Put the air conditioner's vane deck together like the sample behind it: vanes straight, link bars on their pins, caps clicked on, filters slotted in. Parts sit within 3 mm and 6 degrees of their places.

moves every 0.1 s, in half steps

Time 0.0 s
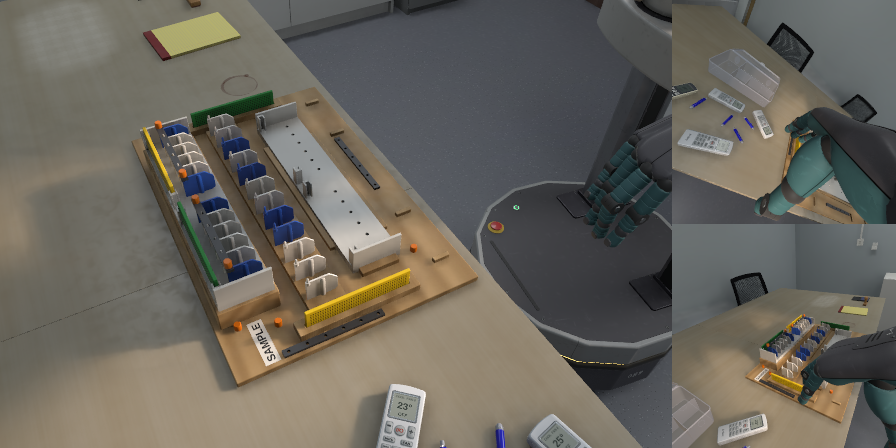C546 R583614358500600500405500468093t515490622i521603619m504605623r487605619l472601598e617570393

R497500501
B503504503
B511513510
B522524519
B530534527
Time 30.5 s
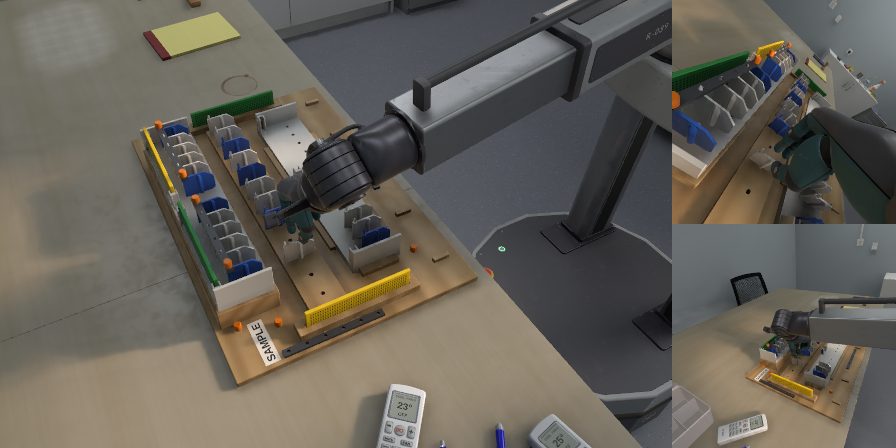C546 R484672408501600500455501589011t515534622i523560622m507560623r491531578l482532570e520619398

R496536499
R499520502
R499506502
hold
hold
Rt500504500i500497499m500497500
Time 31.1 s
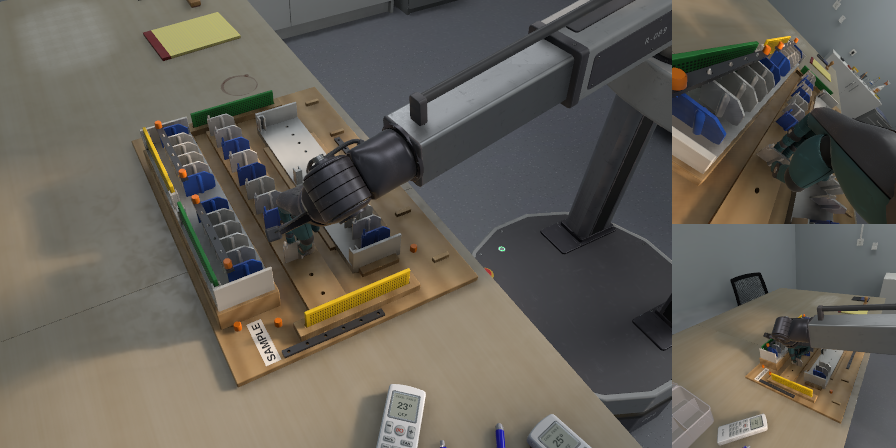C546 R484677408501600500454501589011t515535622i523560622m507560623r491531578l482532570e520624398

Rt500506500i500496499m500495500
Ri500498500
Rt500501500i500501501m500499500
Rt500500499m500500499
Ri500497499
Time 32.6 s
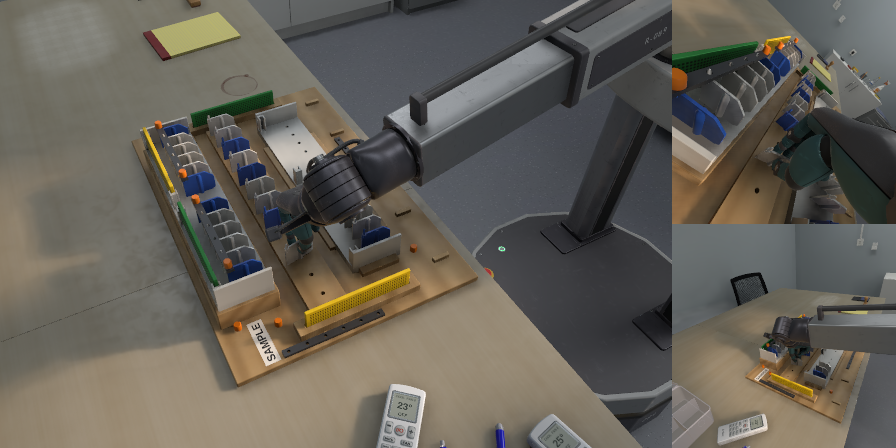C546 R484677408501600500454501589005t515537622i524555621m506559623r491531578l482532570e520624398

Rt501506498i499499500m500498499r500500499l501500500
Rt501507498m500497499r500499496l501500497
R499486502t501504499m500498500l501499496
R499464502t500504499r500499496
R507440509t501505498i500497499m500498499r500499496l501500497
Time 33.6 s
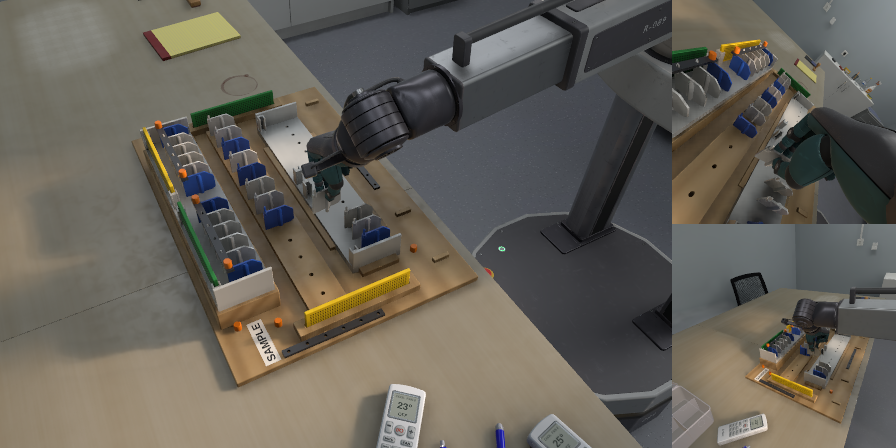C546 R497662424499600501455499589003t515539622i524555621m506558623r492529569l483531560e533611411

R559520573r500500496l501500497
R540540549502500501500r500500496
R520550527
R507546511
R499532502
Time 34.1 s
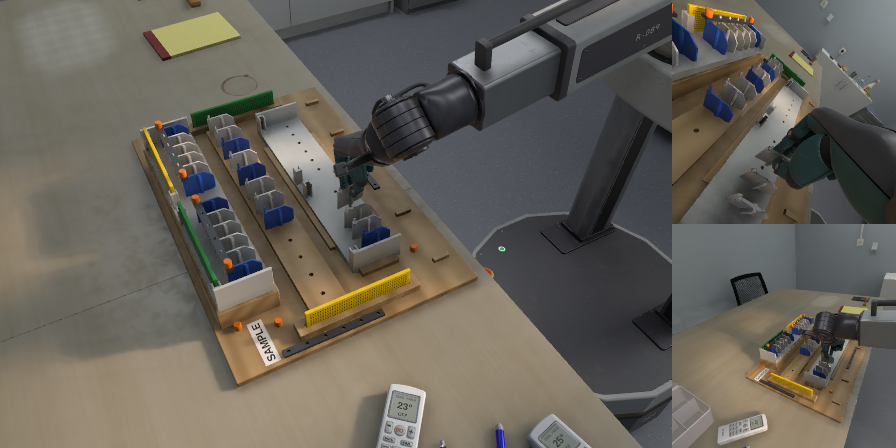C546 R505672434499600502455498589002t515539621i524555621m507558622r492528565l483531557e543619421

R496514499r500500497
R498504499
hold
hold
R500500500500506500500
R498502499500512500500
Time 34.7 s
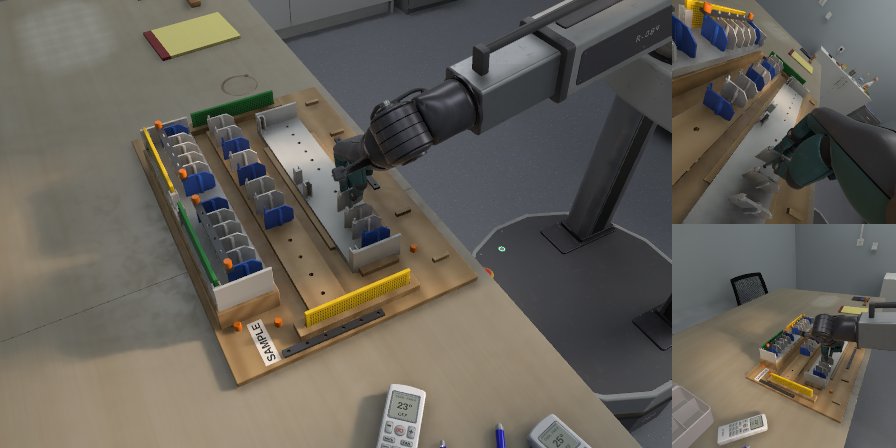C546 R505673433499600502458498591002t515539621i524555621m507558622r493528564l483531557e543620420

R498504499498516499500
R497504501496518499500
R497504501498516499500
R499508502
R500510500
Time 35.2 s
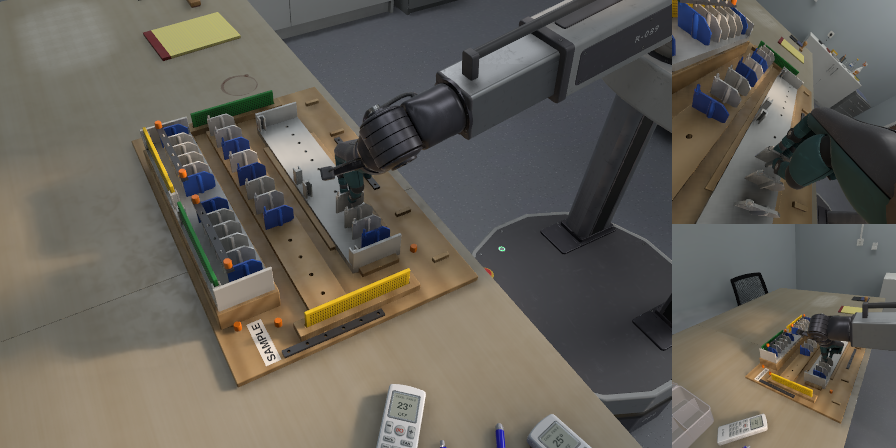C546 R505675433499600501468499595002t515539621i524555621m507558622r493528564l483531557e539621419

R500510500
R497510501
R497510503
R497508503
hold
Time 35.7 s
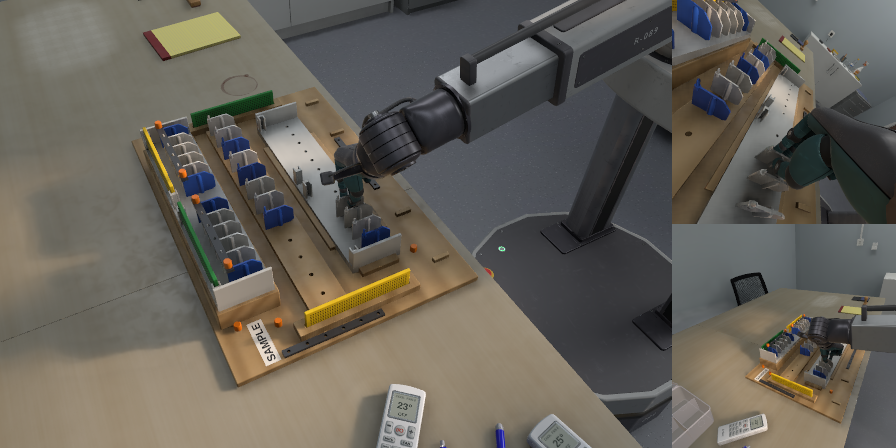C546 R505677434499600501468499595002t515539621i524555621m507557622r493528564l483531557e539623419

hold
Rt501506498i500497499r499500499l501500500
Rt500502500i500499500m500499500r500500499l501500500
Rt500499500i500501500m500501500r501500500l500500501
Rr501500500l500500501
Rm500501500r499500500
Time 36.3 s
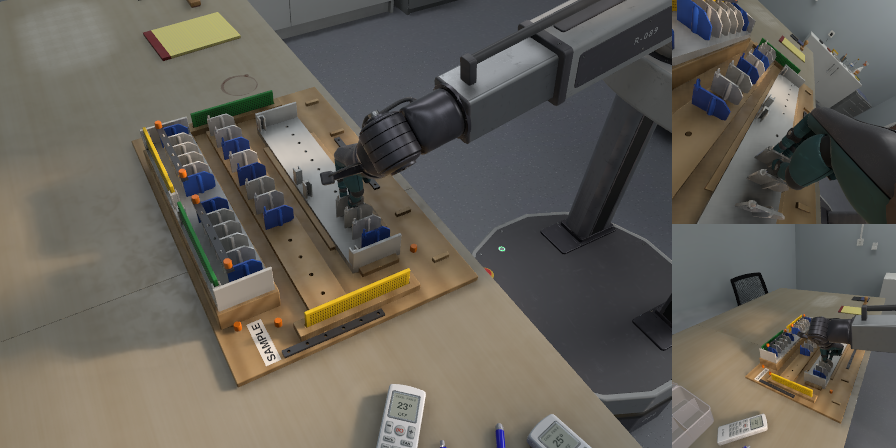C546 R505677434499600501468499595005t515537622i524556621m507558622r493528564l483531557e539623419

Rt500499500i500501501m500501500r499500500
Rt500498500i500502501m500502500
hold
Rt500499500i500503501m500501500r500500503l500500502
Ri500503501r499501506l500500506
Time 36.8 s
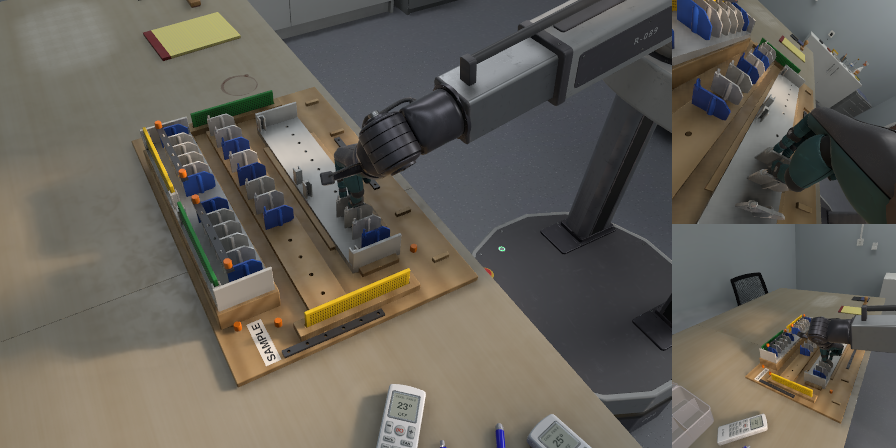C546 R505677434499600501468499595009t515535622i524558622m507560622r493528565l483531558e539623419

Rr499500506l500501509
Rr499502508l500501506
Rl500501504
R498496499r500502505
R498476499l500500504
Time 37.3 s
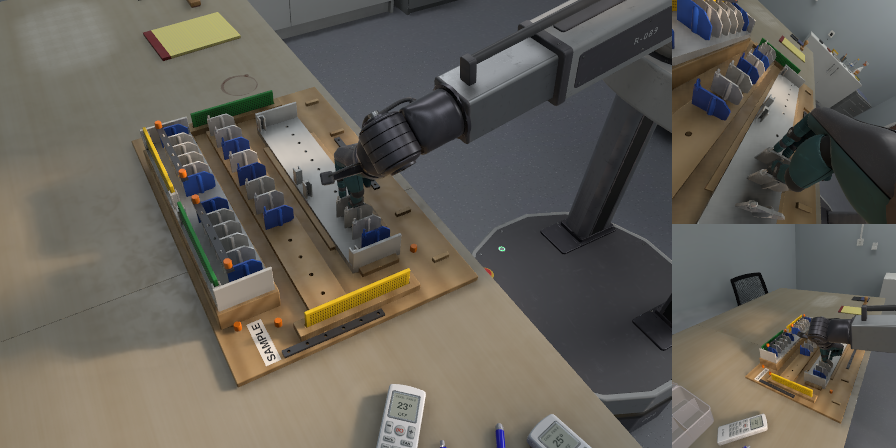C546 R505677434499600501468499595010t515535622i524560622m507560622r492530576l482531566e539623419

R493456502498498499500r500501502l500501504
R463454503498494499500
R430464506500492500500l500501502
R404480507500490500500
R393494508498488499500
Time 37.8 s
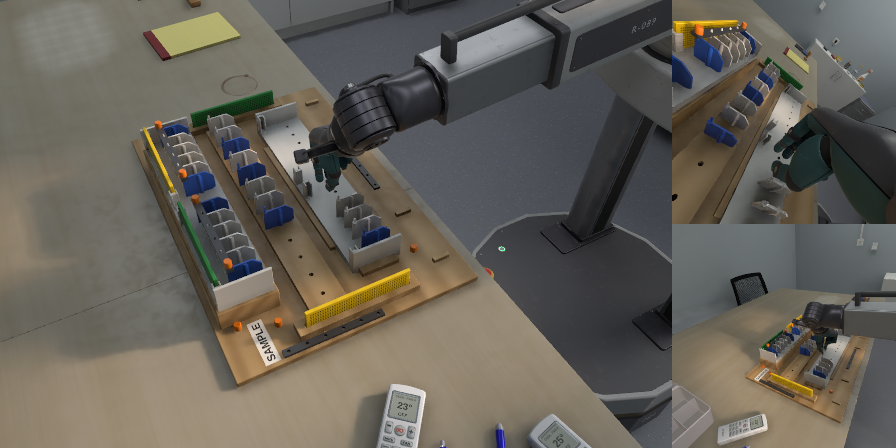C546 R492667435500600500463500593010t515535622i524560622m507560622r492532578l482532570e528615420

R388500508498488499500
R397506509500490500500
R425526507500492500500
R456546503499492502500
R480548501
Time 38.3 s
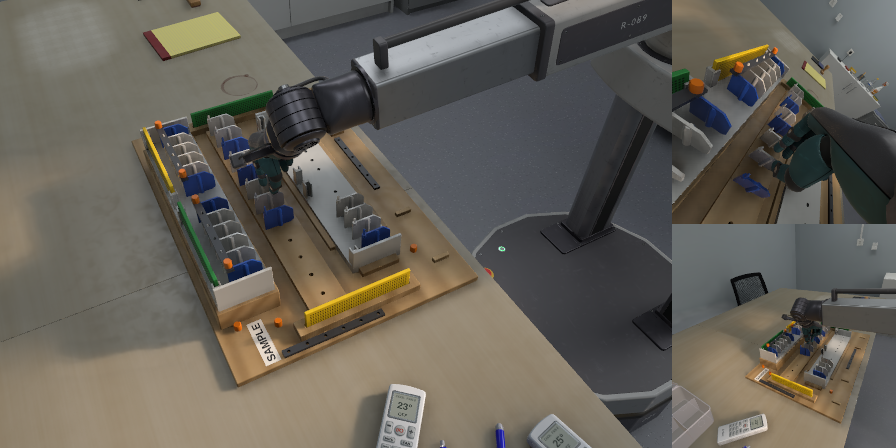C546 R470672436501600499455501589010t515535622i524560622m507560622r492532579l482532570e508619422

R495538502
R499522502
hold
R500500500
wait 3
Rt500503500i500496499m500497500
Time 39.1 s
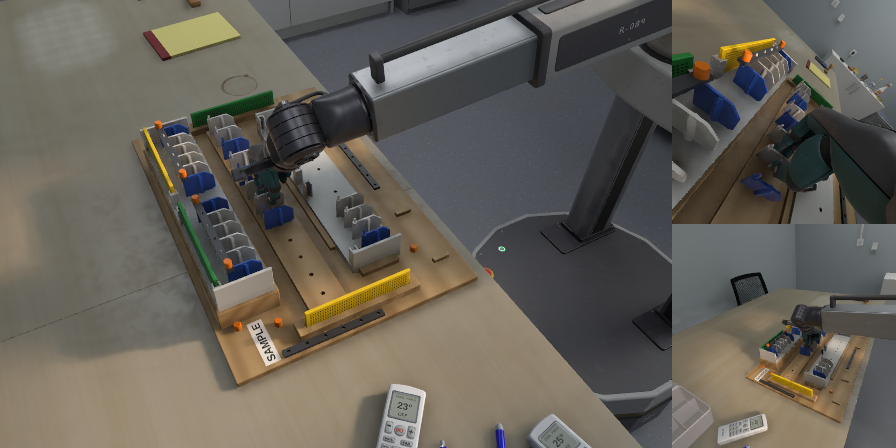C546 R469677436500600499455501589010t515535622i524560622m507560622r492532579l482532570e508624422

R498500499t500504500i500495499m500496500
Rt500504500m500496500
Rt500502500i500496499m500496500
Ri500499500m499500500
Rt501506498i499498500m499498499r500499498l500500499
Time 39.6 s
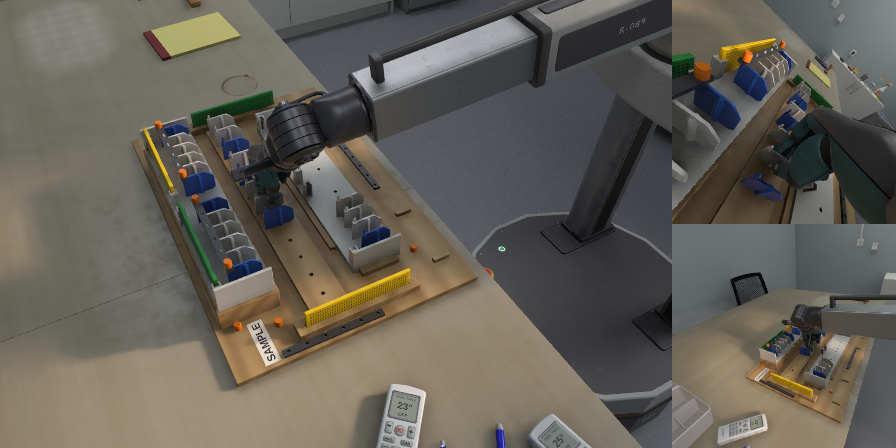C546 R469677436500600499455501589004t515537622i524555621m507557623r492532579l482532570e508623422

Rt501510496i499497499m499497498r500499496l501499496
Rm500496498
R500490500i499495499m500495498r500499496l502499496
R500472500r500499496l502500496
R514458503r500499496l501500496
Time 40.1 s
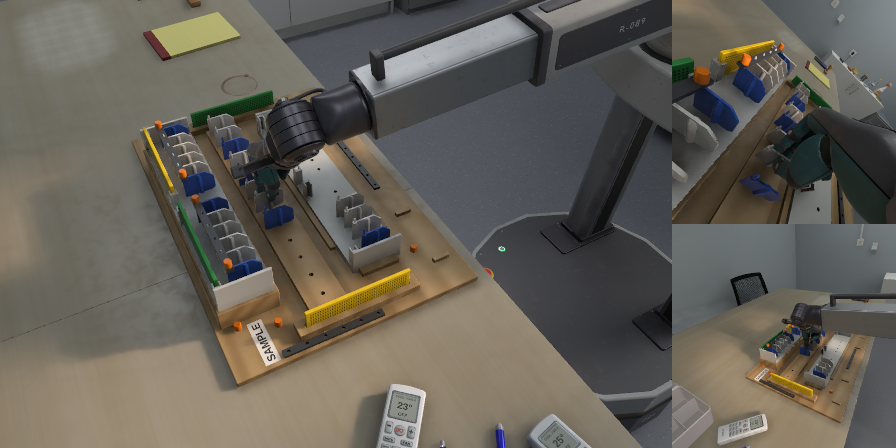C546 R469674436500600499455501589002t515539622i524555621m506557623r492530574l484531564e508621422

R538456506r500499496l501499496
R565468509502500501500t501509497r500499496l500499496
R585484512i499497499r500499496
R593496513504502501500r500499496l500500498
R590502510r500499496l500501498
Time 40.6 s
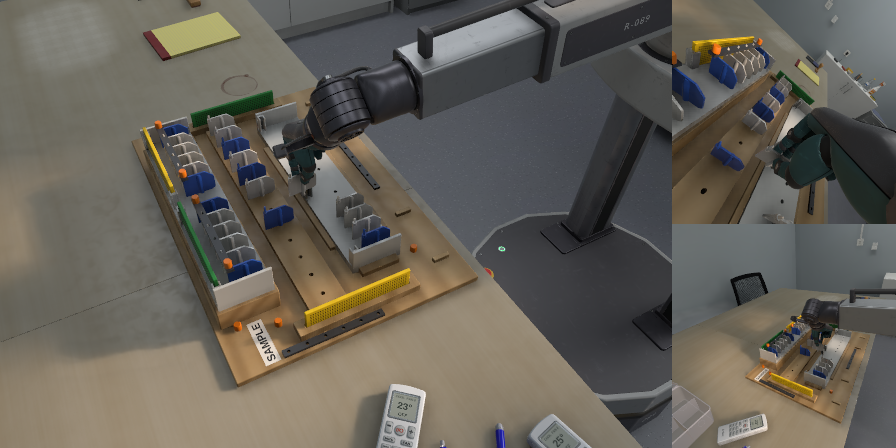C546 R487668438499600501455499589002t515539622i523555621m506557623r492528568l483530559e526616424

R579506510
R563510508
R543518505503500499500r500501497
R520526503
R504524501
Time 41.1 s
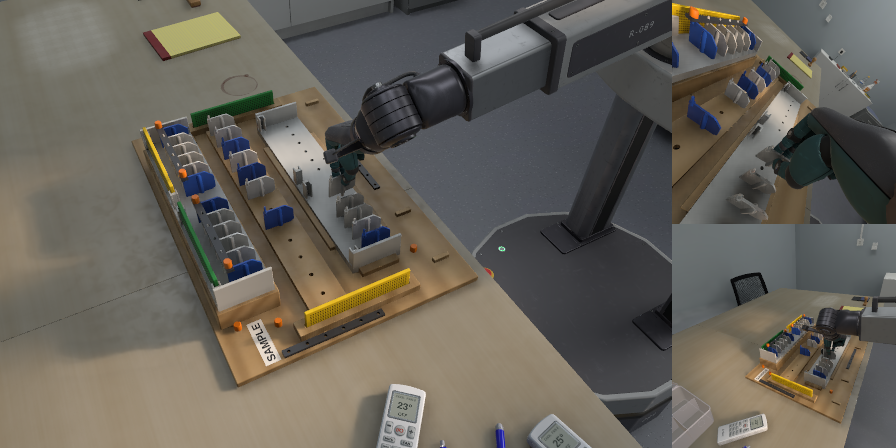C546 R502671440498600503455497589002t515539622i523555621m506557623r492528565l483531557e540619426

hold
hold
hold
R498500499500502500500
R498502499498506499500
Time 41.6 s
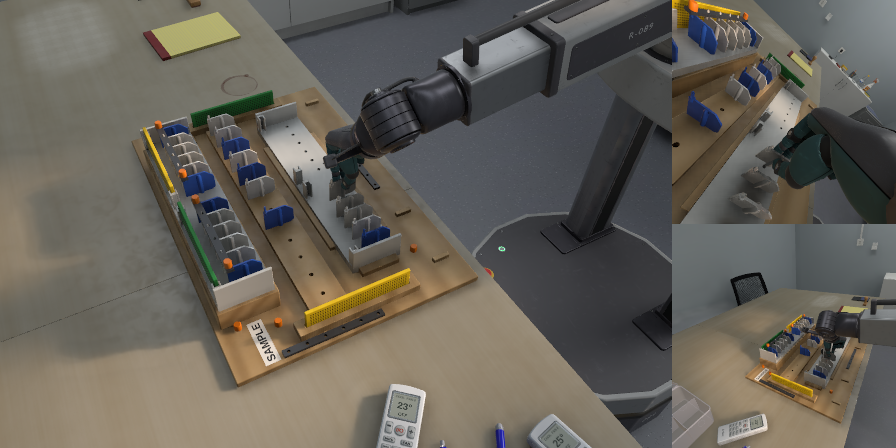C546 R502673440499600502456497590002t515539622i523555621m506557623r492529564l483531557e540620426

R497502501498512499500
R497504501498516499500
R497504501498514499500
R500506500498508499500
R500508500
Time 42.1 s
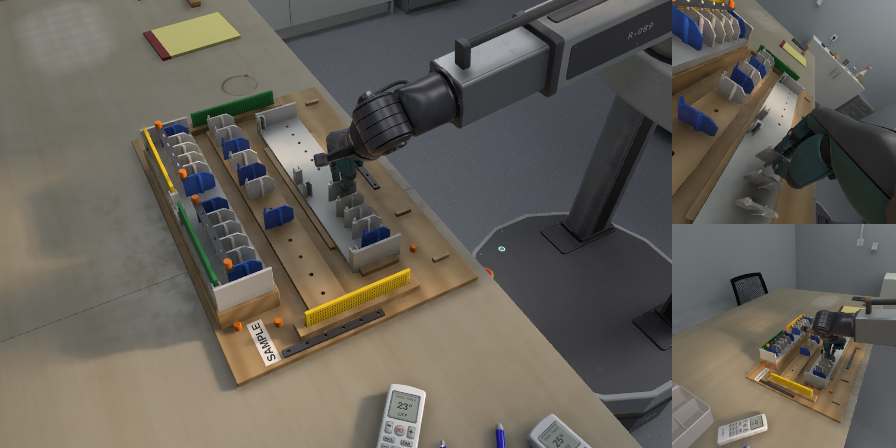C546 R502674440499600501466499594002t515539622i523555621m506557623r492529564l483531557e537620425

R500510500
R497512501
R497512501
R497510503
hold
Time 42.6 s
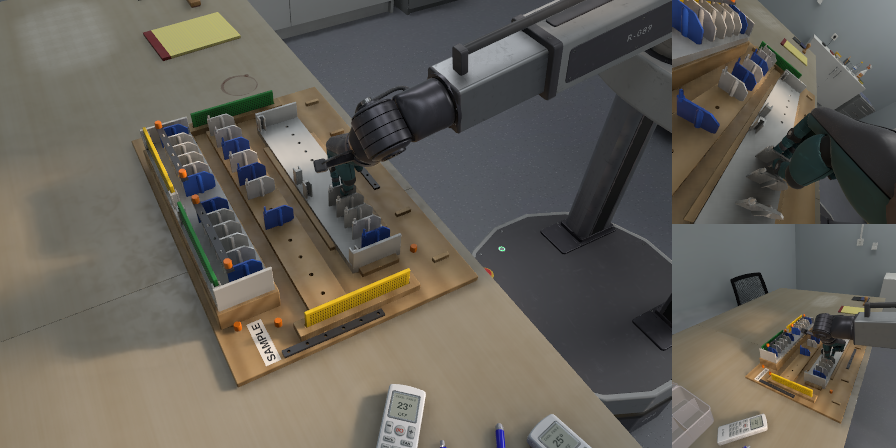C546 R501677440499600501466499594002t515539622i523555621m506556623r492529564l483531557e537623425

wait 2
Rt500507497i500498499m500496498
Rt500502500i500499500m500499500r500500499
Rt500499500i500501500m500501500r499500500
Rr499500500
Rt500499500m500501500r500500499
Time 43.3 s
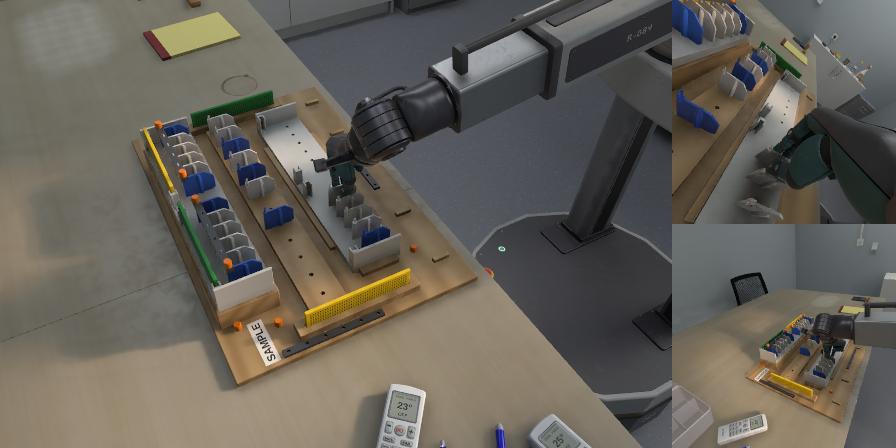C546 R501677440499600501466499594005t514537622i524556621m506558623r492529565l483531557e537623425

Ri500501501m500501500r501500500
Rt500498500i500503501m500503500
Rm500502500
Ri500503501r499500503l500500503
Rr499501505l500499506
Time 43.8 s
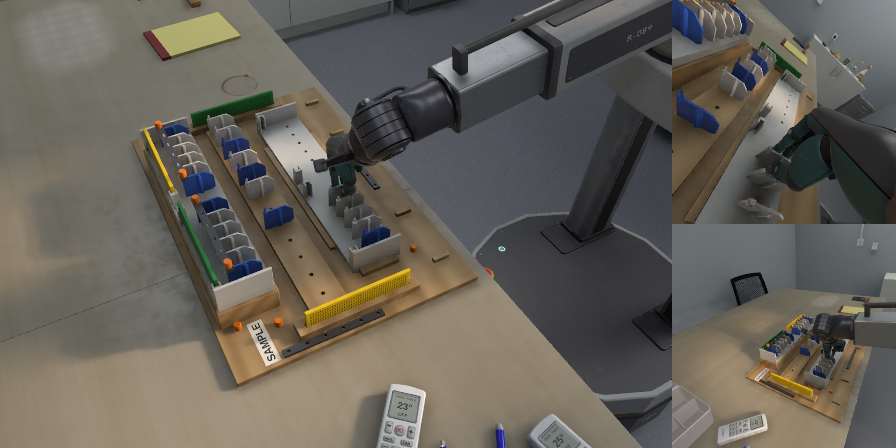C546 R501677440499600501466499594010t514535622i524559622m506560623r493529566l483531558e537623425

Rt501500500r499501505l499500509
Rl500500505
Rr500501503l500501503
Rr500501503l500501502
Rr500501503l500501502
R500498500r499501503l500501502
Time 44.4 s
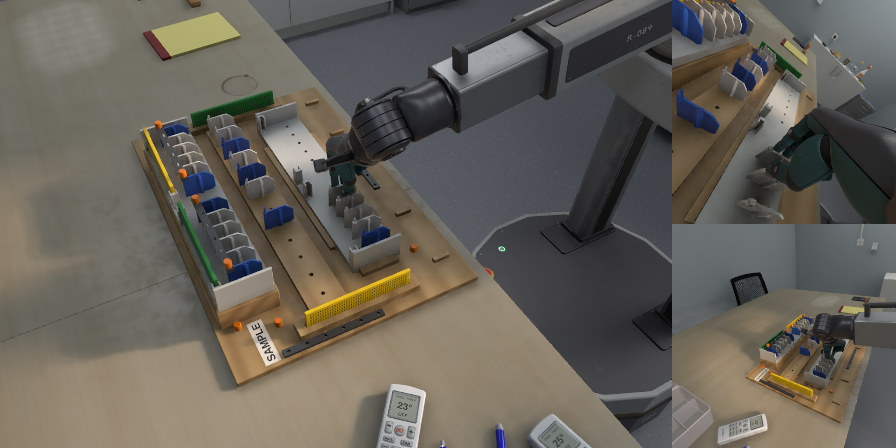C546 R501677440499600501466499594010t515535622i524560622m506560623r492531575l482532566e537623425

R500482500r499501504l500501505
R494464498
R469462486498496499500l500501502
R442472472498492499500l500500501
R422486463501492498500
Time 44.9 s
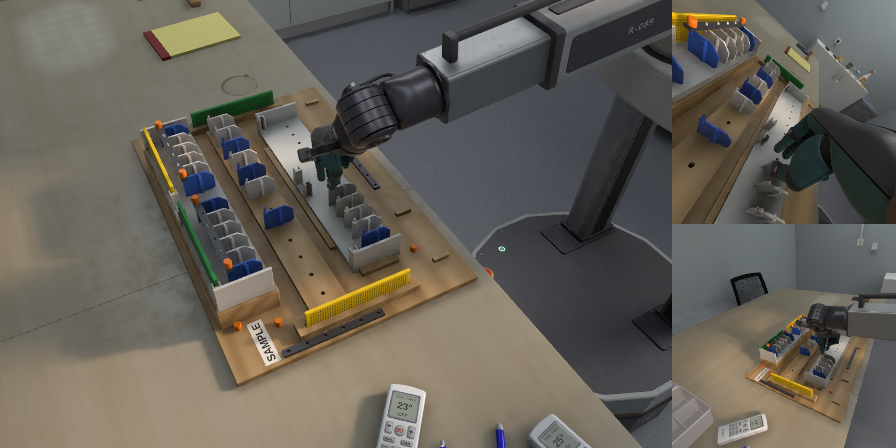C546 R494669436500600500462500593010t515535622i524560622m506560623r491532579l482532570e532617423

R415496458500492500500
R415502458498492499500
R422504463498492499500
R444518473499494502500
R468534484499494502500
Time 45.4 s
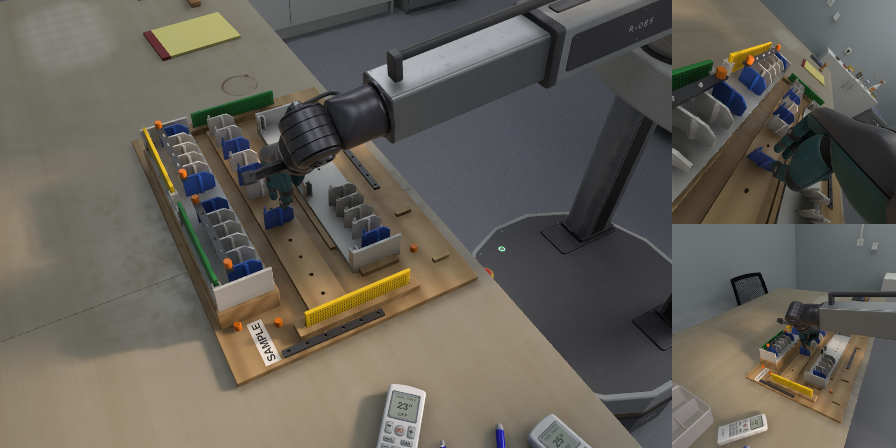C546 R475672427501600500457500590010t515535622i524560622m506560623r491532579l482532570e513618414

R488538493
R496532500
R499518502
hold
hold
Rt500502500i500498500m500498500
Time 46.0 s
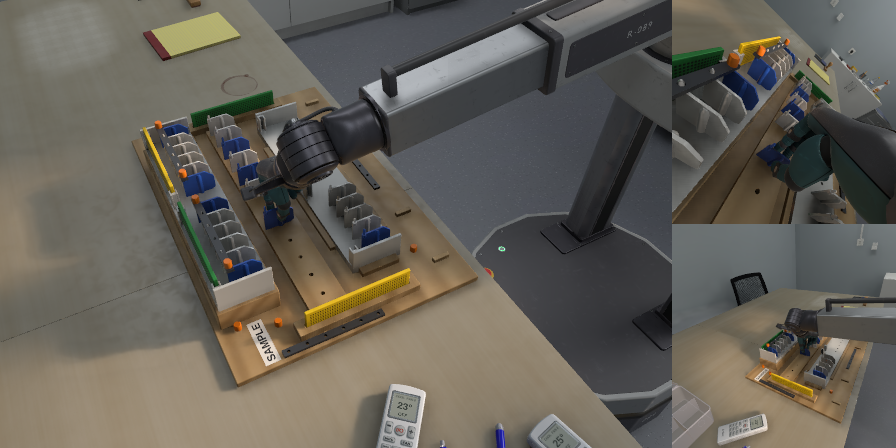C546 R474677427500600499456501590010t515535622i524560622m506560623r491532579l482532570e512624414

Rt500505500i500495499m500495500
R500500500t500505500
Rt500505500i500496499m500495500
Rt500502499i500499500m500499499
Rt501507497i499498499m500497498r500499498l501500499
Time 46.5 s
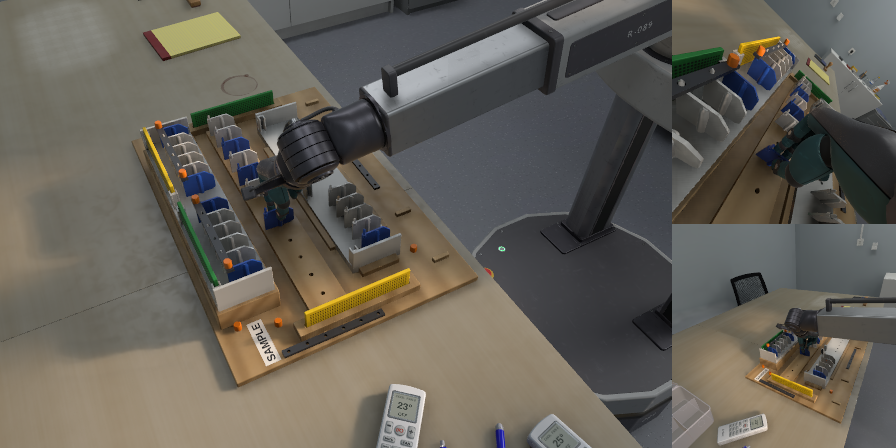C546 R474677427500600499456501590004t515537623i524556621m506556623r491532579l482532570e512623414

R499498502t501511495i499496499m499495497r501499496l502499496
R497482501t501510496
R501464503r500499496l502499496
R518456515m500495498r500499496l501499496
R539462533502500501500r500499496l501499496
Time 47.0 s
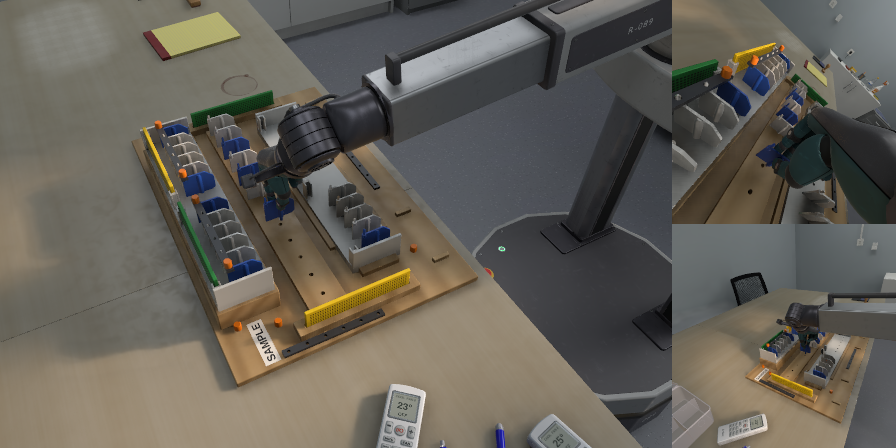C546 R476671428500600499456501590002t515539622i524556621m506556623r492530574l484531564e514618415

R556476550r500499496l501499496
R568490559502500501500r500499496
R570500558502500501500r500499496l500500498
R565502554r500499496
R553508547503500499500
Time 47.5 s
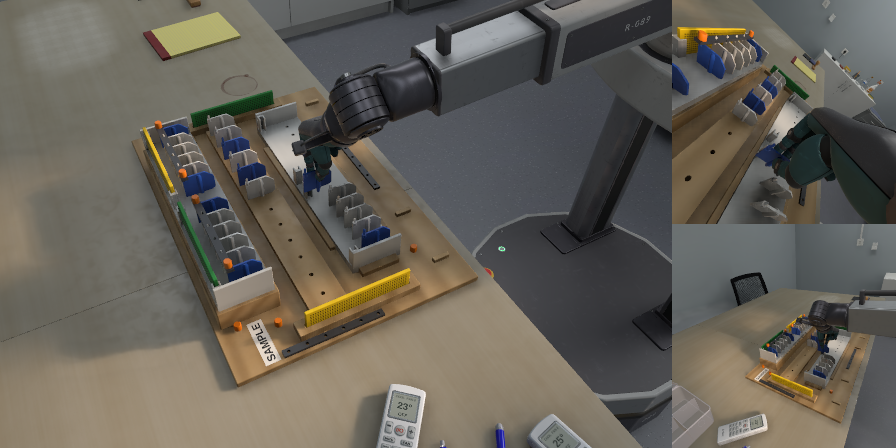C546 R493668442499600501455499589002t515539622i524556621m506556623r492529569l484530559e532616428

R540516536r500500496l500501499
R521524518502502501500
R506526507502502501500
Rt500508497r500500497l500501499
R498506499
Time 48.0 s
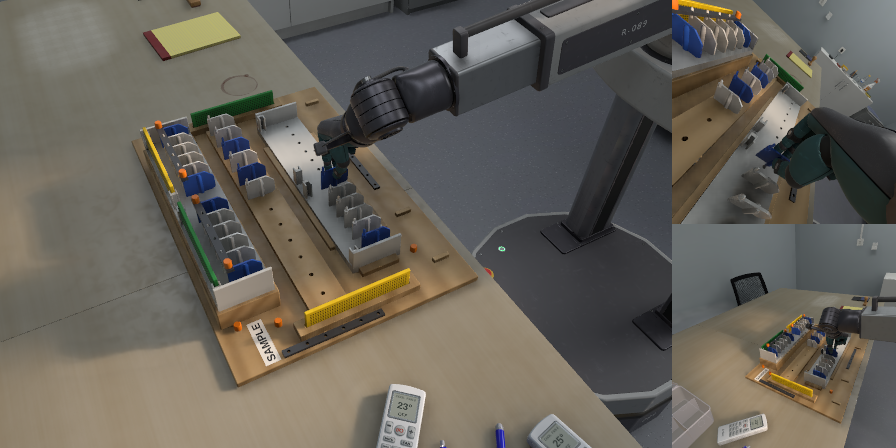C546 R498673447499600502456497590002t515539622i524556621m506556623r492529566l483531557e537620432

hold
hold
hold
R500502500498506499500
R499506502494510498500
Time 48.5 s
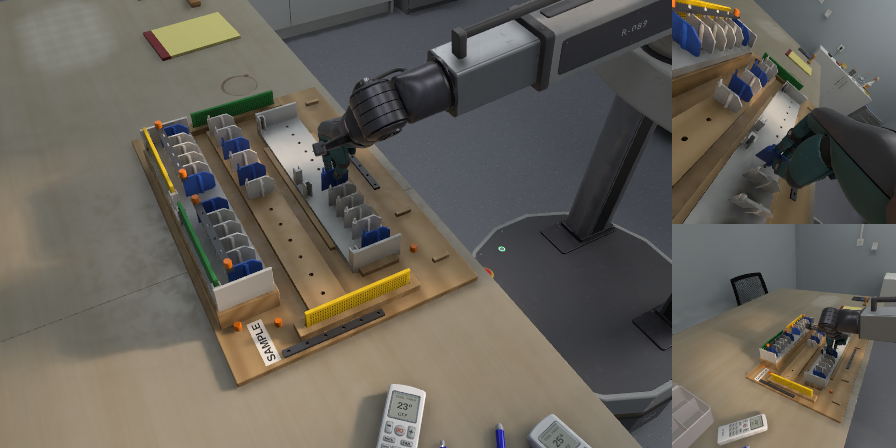C546 R498673447499600501458498591002t515539622i524555621m506556623r492528564l483531556e537620431

R497508501
R497510501
R500510500501502498500
R500510500
R497510501500500500500
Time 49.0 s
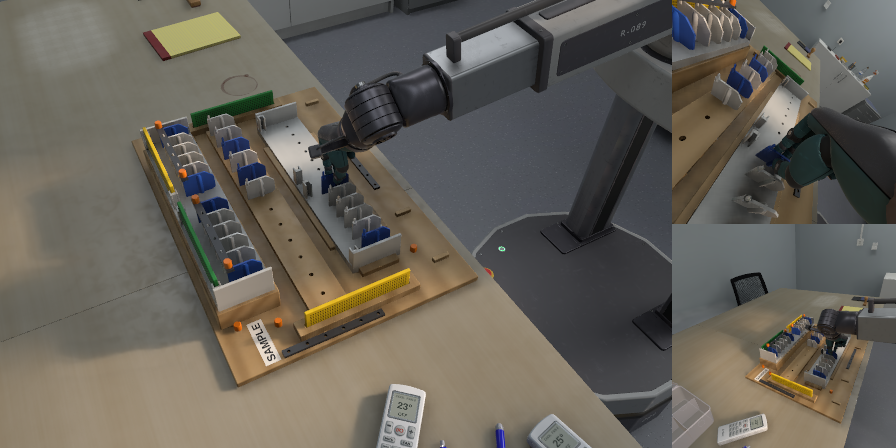C546 R498676447500600500461500592002t515539622i524555621m506556623r492528564l483531556e535622432

R497510503
hold
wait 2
Rt501507497i499498499m500496498
Rt500502500i500499500m500499500
Rt500499500i500501500m500501500r500500499
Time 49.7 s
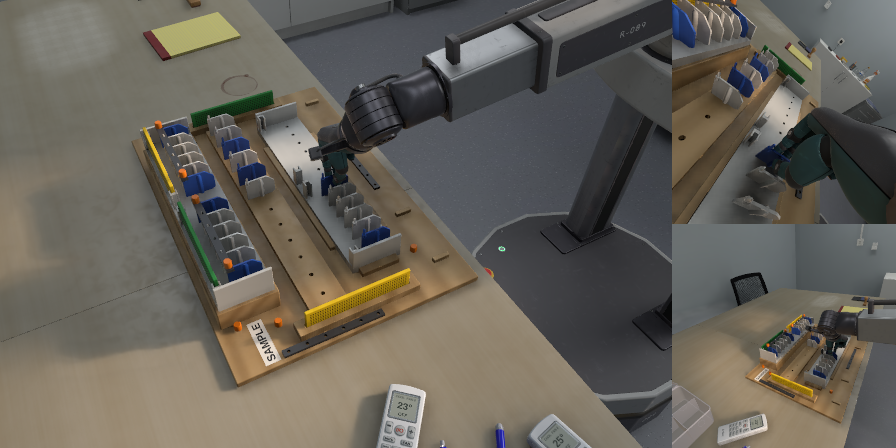C546 R498677447500600500461500592004t515537622i523555621m506557623r492528564l483531556e535623432

Rr500500499
Rm500501500r499500500
Rt500499500i500501501m500501500r499500500
Rt500497500i500503501m500503500r501500500
Rr501500500
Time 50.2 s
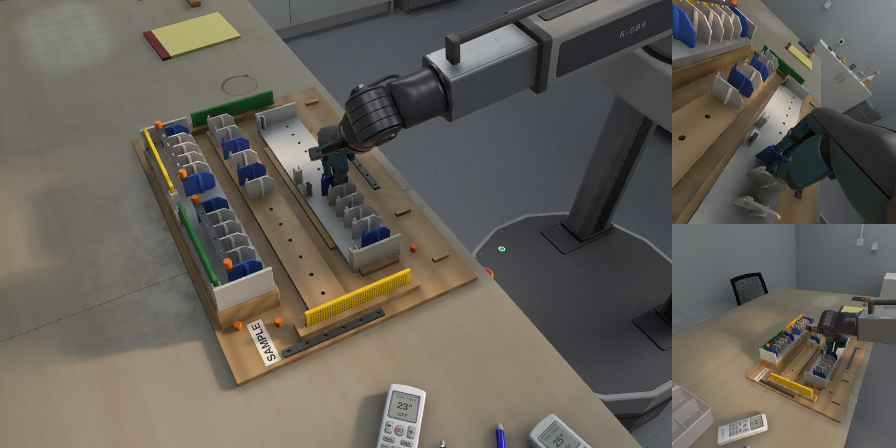C546 R498677447500600500461500592009t515535622i523558622m506559623r492528565l483531556e535623432

Rt500499500i500503501r500500503l500500502
Rr499501506l500500507
Rl499500509
Rl500500505
Rr500501503l500500505
Rr500501503l500500505
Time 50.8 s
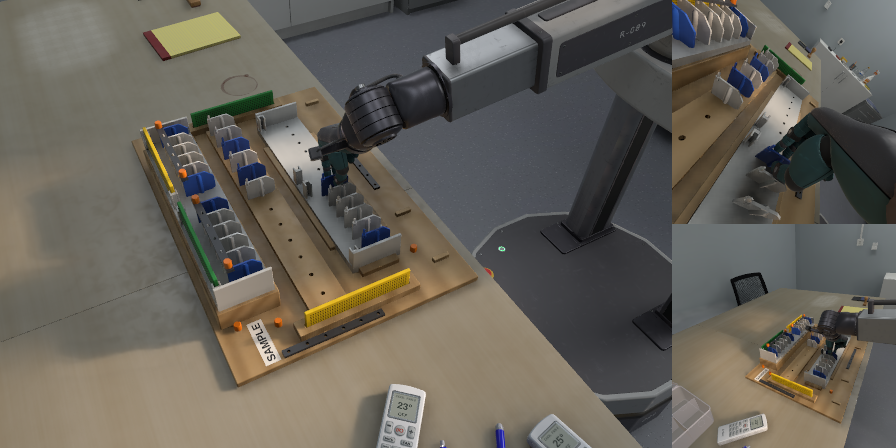C546 R498677447500600500461500592011t515535622i523560622m506560623r492530572l482531564e535623432

Rr500501503
R498498499r499501503l500501502
R498482499r499501503l500501502
R496462500l500501502
R475454506500498500500r500500501l500501502
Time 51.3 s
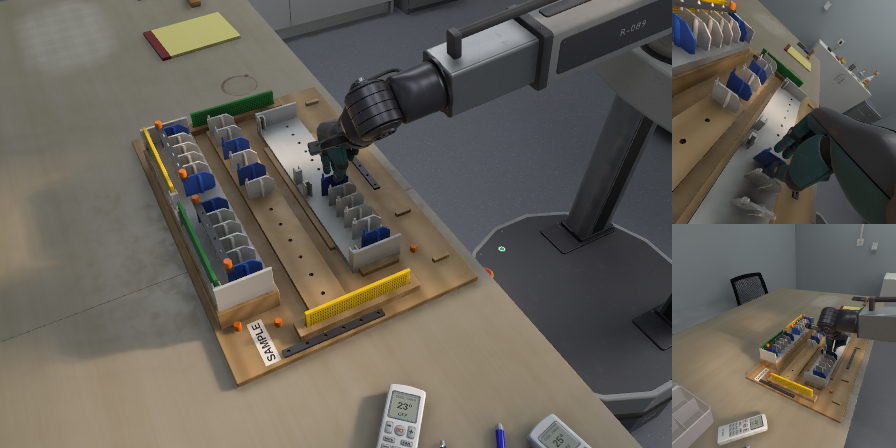C546 R498673447500600500460500592011t515535622i523560622m506560623r491531578l482532569e535619432

R446460512
R420476515500496500500
R406492517498496499500
R401500519500496500500
R403502522500496500500
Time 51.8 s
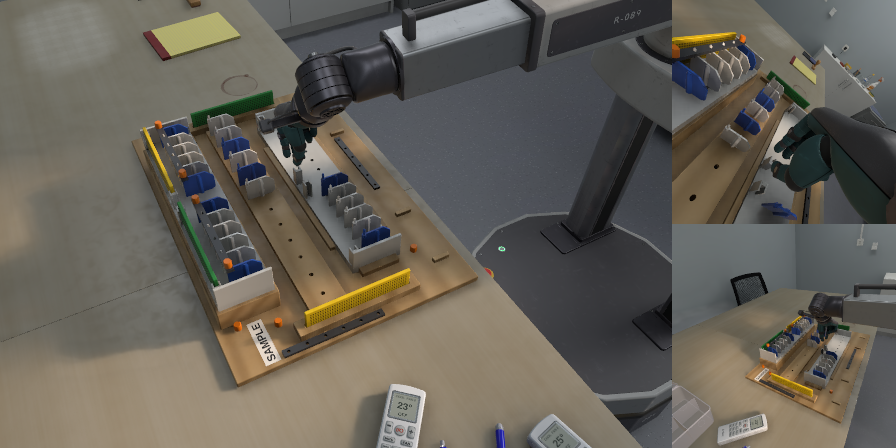C546 R478667451501600499458501591011t515535622i523560622m506560623r491531578l481532570e516615435

R408504519500496500500
R417510516
R443528511499498502500
R473544505
R491544501499498502500
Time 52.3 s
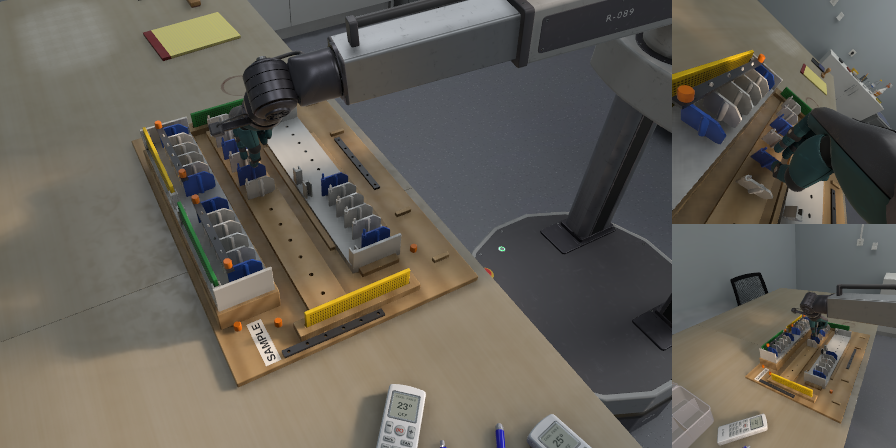C546 R460672455501600499456501590011t515535622i523560622m506560623r491531578l481532570e499619438

R497534501
R500520500
hold
R500500500
hold
Rt500502500i500499500m500498500
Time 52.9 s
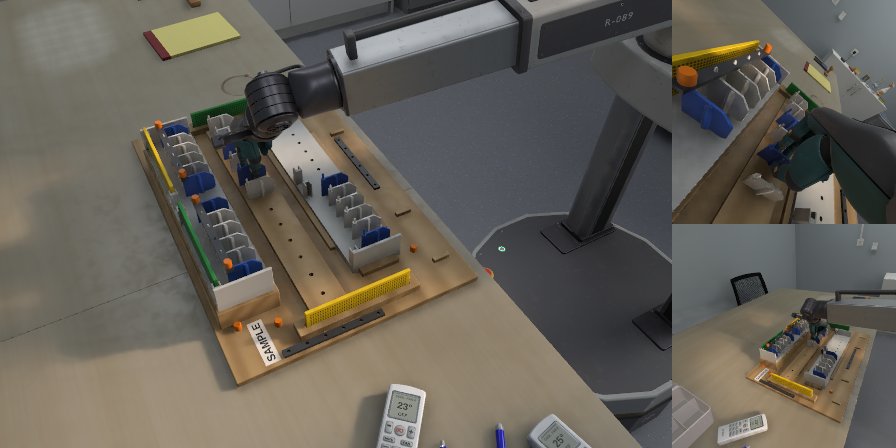C546 R460677455500600499455501589011t515535622i523560622m506560623r491531578l481532570e499624438

R499500502t500506500i500496499m500495500
Rm500495500
Rt500505500i500497499m500494500
Rt500500499i500503501m500500499
Rt501506497i500503501m500497498r500500499l501500500
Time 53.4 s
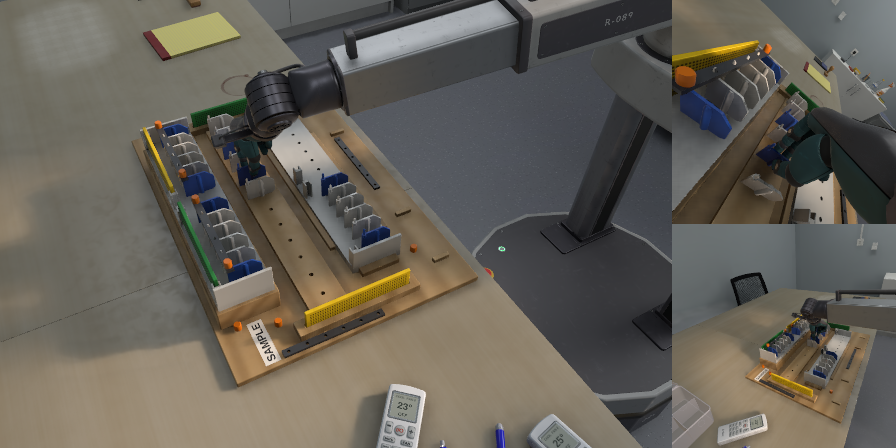C546 R460677455500600499455501589005t515538623i524558622m507557624r491531578l481532570e499623438

Rt501511495i499500500m499495497r500499496l501499497
Rt501508497l502499496
R500496500t500505499i500499500r500499496
R500480500r500499496l502500496
R504464500r500499496l501499496
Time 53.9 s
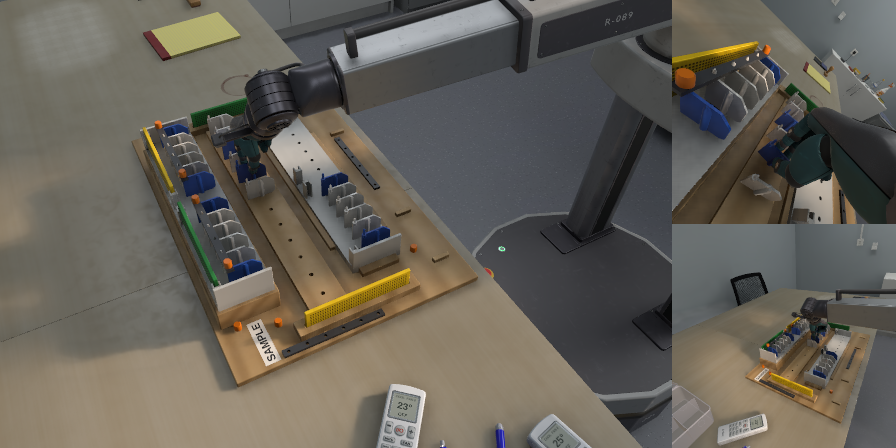C546 R460676455500600499455501589004t515540622i523560622m506556623r491530574l483531565e500622438

R524458505502500501500r500499496l501500497
R547462511t499505498i500498500r500499496l500500498
R572476518502500501500
R585492523503500499500r500500496
R587500524504500500500
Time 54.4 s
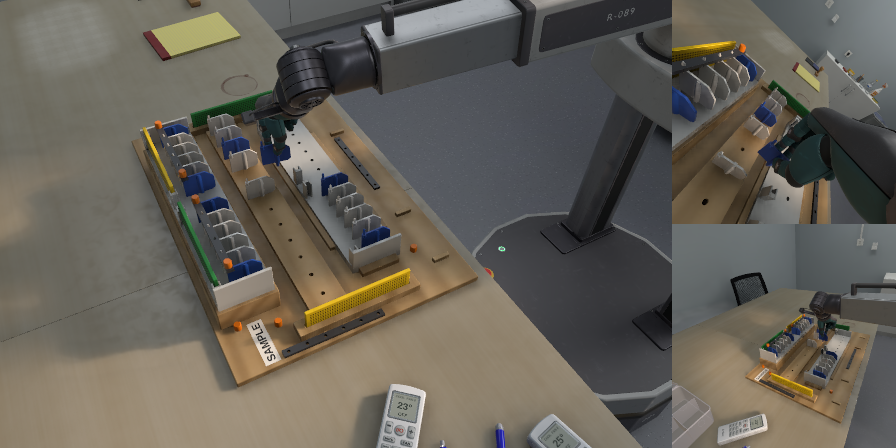C546 R474668458499600500455499589003t515540622i524560622m506556623r492529570l483531561e514616441

R582502521t500507497r500500497l501500499
R568508517502502501500i499498499m500495498r500500496l501500499
R551514512t500508497i499497499l501500498
R528522506t499507497r500500496
R508526503r500500496l501500499
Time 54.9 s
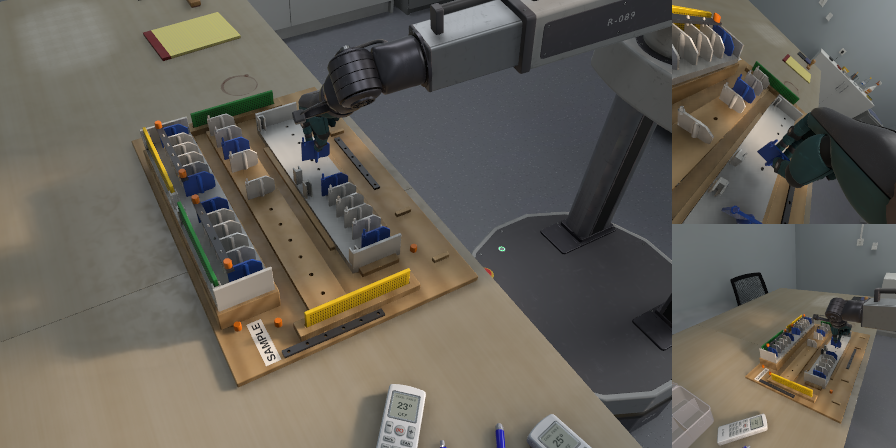C546 R490671462499600502456498590003t515540622i523559622m506557623r492529566l483531558e530618444

R497518501m500494498
R497508501
hold
Rt499504499i500499500m500496498l500500501
R500500500502498501500r500501499l500500502
